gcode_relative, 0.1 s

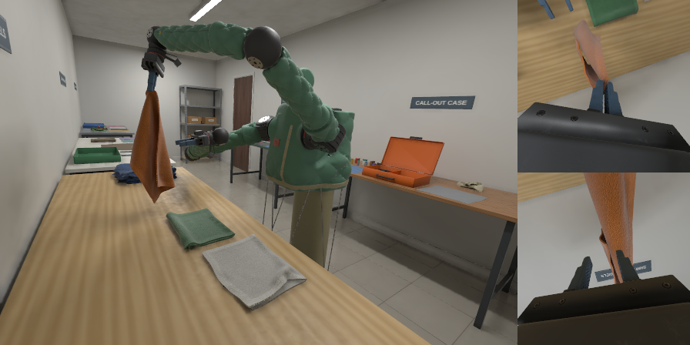R 666 -114 1111, 99 4 -14, -4 100 0, 44. L 787 -78 1335, 22 19 -96, 45 85 27, 5. Base. Camera 984 1009 1264, -55 -80 -24, -83 55 6

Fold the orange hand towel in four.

T1 G91 G1 X-1.0 Y-1.1 Z-2.3 A-0.2 B0.1 C-0.3 S47.5
T2 G91 G1 X0.4 Y0.6 Z0.6 A-1.0 B-0.5 C2.1 S0.0
